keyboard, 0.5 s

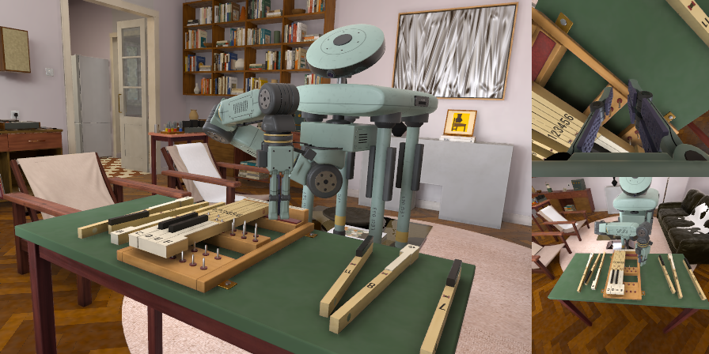R 35 229 841, 3 100 1, 15 0 -99, 24. Base. Camera 1229, 1 18 98, 100 -4 0

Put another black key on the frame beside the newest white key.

> d95 s90 i1 e46 j1
